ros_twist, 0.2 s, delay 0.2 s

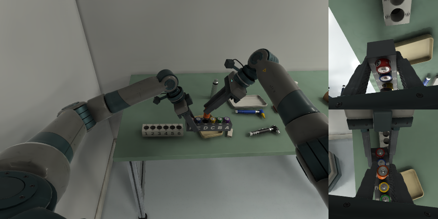R 701 208 188, -20 52 -83, 93 36 0, 25. L 677 247 93, 28 -40 -87, 82 57 0, 50. Camera 130 50 635, 65 43 -63, 55 -84 0

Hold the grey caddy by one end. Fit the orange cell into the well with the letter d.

right_twist: {linear: {x: 0.004, y: 0.002, z: -0.002}, angular: {x: 0.00, y: 0.00, z: 0.00}}
right_gripper: {position: 0.000}
left_twist: {linear: {x: 0.000, y: 0.000, z: 0.000}, angular: {x: 0.01, y: -0.02, z: -0.03}}
left_gripper: {position: 0.040}
